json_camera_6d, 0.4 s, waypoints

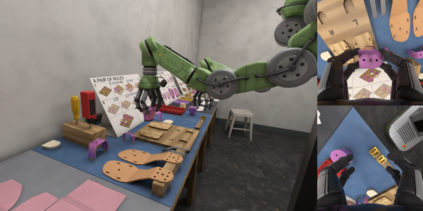R 278 1 1030, -3 97 26, 42 25 -88, 80, tips 18 -47 147, 18 49 147, -18 49 147, -18 -49 147. L -43 16 706, -4 96 26, -70 16 -70, 40, tips 19 27 146, 18 -29 146, -18 -29 146, -18 27 146. Base. Camera 347, 4 -97 -26
{"right": {"position": [0.278, 0.001, 1.030], "rotation": [0.909, -0.077, 0.409, 0.415, 0.247, -0.876], "gripper": 0.080, "thumb": [0.018, -0.047, 0.147], "index": [0.018, 0.049, 0.147], "middle": [-0.018, 0.049, 0.147], "ring": [-0.018, -0.049, 0.147]}, "left": {"position": [-0.043, 0.016, 0.706], "rotation": [0.713, 0.212, -0.668, -0.700, 0.156, -0.697], "gripper": 0.040, "thumb": [0.019, 0.027, 0.146], "index": [0.018, -0.029, 0.146], "middle": [-0.018, -0.029, 0.146], "ring": [-0.018, 0.027, 0.146]}, "base": [0.000, 0.000, 0.000]}

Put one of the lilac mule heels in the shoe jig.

{"right": {"position": [0.246, -0.018, 1.093], "rotation": [0.609, -0.180, 0.773, 0.792, 0.186, -0.581], "gripper": 0.068, "thumb": [0.018, -0.048, 0.147], "index": [0.018, 0.039, 0.147], "middle": [-0.018, 0.040, 0.147], "ring": [-0.018, -0.040, 0.147]}, "left": {"position": [0.016, 0.032, 0.731], "rotation": [0.983, 0.082, -0.164, -0.180, 0.250, -0.951], "gripper": 0.025, "thumb": [0.019, 0.010, 0.140], "index": [0.018, -0.004, 0.138], "middle": [-0.018, -0.004, 0.138], "ring": [-0.018, 0.004, 0.138]}, "base": [0.000, -0.001, 0.001]}
